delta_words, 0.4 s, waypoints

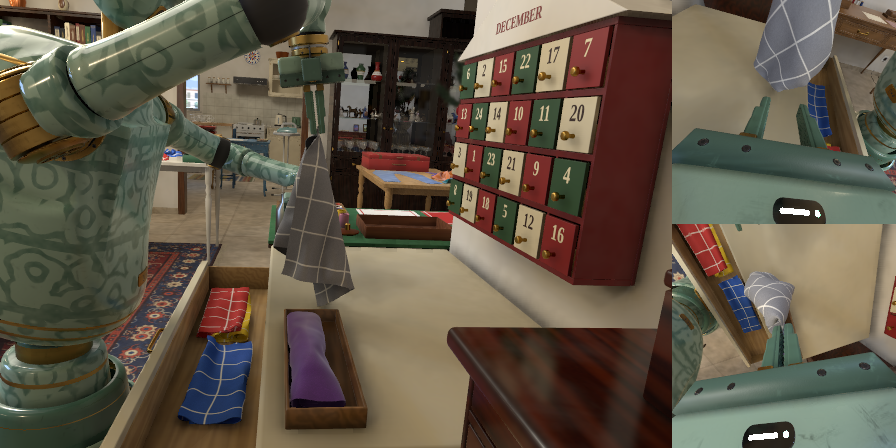R -32 17 876, 15 99 2, 99 -15 5, 3. L -48 250 1057, 10 42 -90, -99 1 -11, 38. Base. Camera 1118, 1 21 98, 100 -6 0

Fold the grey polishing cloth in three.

R right 2 up 3 away 1 tipaway 3 cw 10 tipleft 4 open 2 L right 0 tipaway 0 B500499500
